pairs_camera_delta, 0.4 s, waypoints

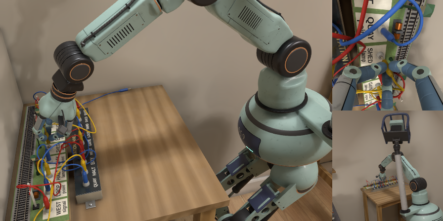R -324 68 854, -44 72 54, -88 -45 -13, 6, tips 0 -10 145, 10 5 146, -10 5 146. Base. Camera 612, 0 -83 -55

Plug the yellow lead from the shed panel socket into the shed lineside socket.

position x=-2 y=+2 z=+4 grip=-6 thumb thumb_x=+0 thumb_y=+9 thumb_z=-5 index index_x=-17 index_y=-9 index_z=-10 middle middle_x=+17 middle_y=-9 middle_z=-10 | base forward=+0 left=+0 turn_left=+0.0
